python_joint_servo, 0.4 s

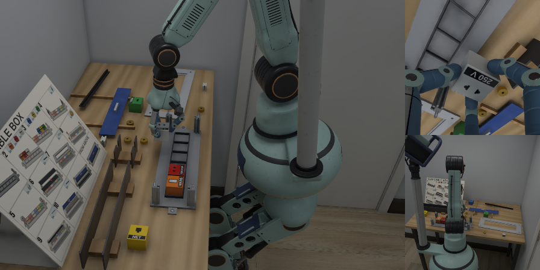R joints -13 2 135 -5 32 14, 295 71 896, 2 -1 -100, 100 7 2, 41, tips 0 -24 145, 27 14 146, -27 14 146. Torso joints 215. Base. Camera 179 1072 1620, 0 -80 -59, -100 -4 6
arm.servo_j([-0.234, 0.038, 2.355, -0.096, 0.565, 0.237])
arm.gripper.move(0.041)
arm.move_thumb(0.000, -0.024, 0.145)
arm.move_index(0.027, 0.014, 0.146)
arm.move_middle(-0.027, 0.014, 0.146)
torso.move(0.215)
base.move(0.000, 0.000, 0.000)

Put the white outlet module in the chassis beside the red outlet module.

arm.servo_j([-0.398, -0.009, 2.408, -0.205, 0.558, -0.242])
arm.gripper.move(0.026)
arm.move_thumb(0.000, -0.007, 0.137)
arm.move_index(-0.005, 0.001, 0.129)
arm.move_middle(0.005, 0.001, 0.130)
